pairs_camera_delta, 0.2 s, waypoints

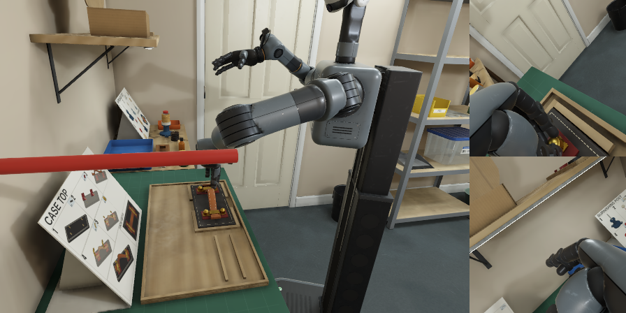R -28 -352 1131, -52 64 -56, -82 -21 53, 96, tips 17 -13 122, 29 106 123, 6 107 125, -18 107 121. L -83 114 1199, -5 93 37, -8 37 -93, 7, tips 18 -34 124, 25 -59 125, 6 -57 124, -13 -41 63. Base. Camera 1440, 5 -92 -38

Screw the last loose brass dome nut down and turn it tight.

R: position x=-1 y=+0 z=+0 rotation rx=+0.0 ry=+0.0 rz=-0.1 | L: position x=-2 y=+3 z=+0 rotation rx=-1.1 ry=+14.9 rz=+5.9 grip=-7 thumb thumb_x=-2 thumb_y=-8 thumb_z=-2 index index_x=-1 index_y=+7 index_z=-2 middle middle_x=+0 middle_y=+2 middle_z=-1 ring ring_x=+0 ring_y=+0 ring_z=+0 | base forward=+0 left=+0 turn_left=+0.0
